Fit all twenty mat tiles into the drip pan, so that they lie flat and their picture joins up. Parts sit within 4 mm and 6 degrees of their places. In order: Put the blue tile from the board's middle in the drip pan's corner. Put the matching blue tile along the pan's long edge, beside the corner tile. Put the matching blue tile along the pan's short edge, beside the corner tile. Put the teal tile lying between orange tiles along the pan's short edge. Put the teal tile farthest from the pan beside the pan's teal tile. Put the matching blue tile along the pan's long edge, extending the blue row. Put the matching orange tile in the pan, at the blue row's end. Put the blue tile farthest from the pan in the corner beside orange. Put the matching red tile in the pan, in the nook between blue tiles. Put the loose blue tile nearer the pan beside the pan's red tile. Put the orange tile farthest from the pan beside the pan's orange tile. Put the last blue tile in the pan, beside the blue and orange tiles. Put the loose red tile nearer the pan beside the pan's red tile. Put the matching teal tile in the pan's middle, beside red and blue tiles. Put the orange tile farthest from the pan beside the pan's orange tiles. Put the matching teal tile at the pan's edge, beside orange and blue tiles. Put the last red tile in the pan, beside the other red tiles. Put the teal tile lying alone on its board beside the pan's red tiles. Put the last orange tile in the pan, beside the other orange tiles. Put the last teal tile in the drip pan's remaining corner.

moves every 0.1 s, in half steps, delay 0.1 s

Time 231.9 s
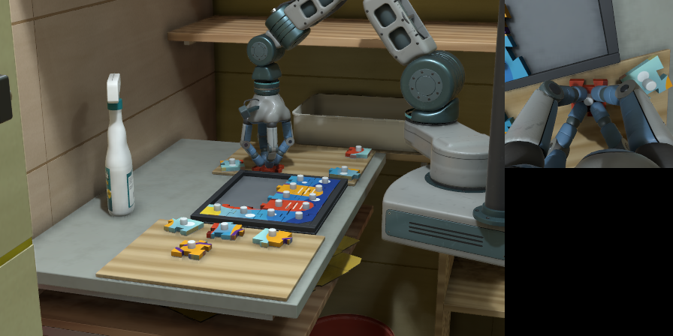C517 R502643725500600500479500598013t500484657i517500657m500516657r484500657e553535699

Rt500500499i495500500m500499500r500500499
Rt500502499i499500499m500498499r503500499
Rt500505498i495500497m500493497r507500497
Rt500509496i491500494m500489494r512500494
Rt500509495i488500494m500487493r514500493
hold
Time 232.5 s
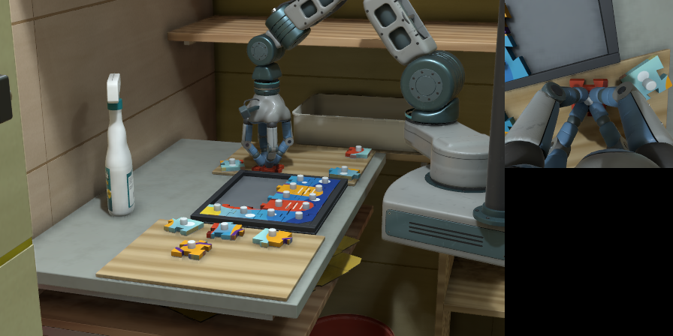C517 R502643725500600500479500598009t500486657i514500657m500514657r486500657e553535699

Rt500508496
Rr512500494
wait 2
R500498500
R500492500
R500482500
R499474498500498500500
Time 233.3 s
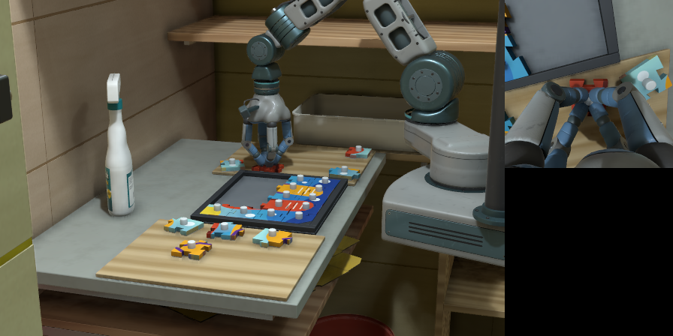C517 R502643725500600500479500598009t500486657i514500657m500514657r486500657e554535699

R499468492500492500500
R496466480500484500500
R492470456500466500500
R489478431500446500500
